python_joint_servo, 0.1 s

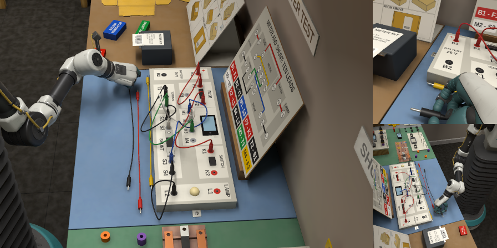R joints 4 15 89 -17 -58 88, 506 -394 20, 47 15 -87, 34 -94 2, 1, tips 18 35 106, 19 57 107, 6 44 64, -10 41 57, -21 40 52. Torso joints 462. Base. Camera -770 -922 1131, 70 17 -69, 27 -96 3
arm.servo_j([0.077, 0.257, 1.560, -0.302, -1.005, 1.542])
arm.gripper.move(0.001)
arm.move_thumb(0.018, 0.035, 0.106)
arm.move_index(0.019, 0.057, 0.107)
arm.move_middle(0.006, 0.044, 0.064)
arm.move_ring(-0.010, 0.041, 0.057)
arm.move_little(-0.021, 0.040, 0.052)
torso.move(0.462)
base.move(0.000, 0.000, 0.000)

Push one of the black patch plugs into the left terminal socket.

arm.servo_j([0.077, 0.258, 1.566, -0.300, -1.011, 1.540])
arm.gripper.move(0.000)
arm.move_thumb(0.018, 0.038, 0.104)
arm.move_index(0.019, 0.053, 0.106)
arm.move_middle(0.007, 0.045, 0.064)
arm.move_ring(-0.010, 0.042, 0.057)
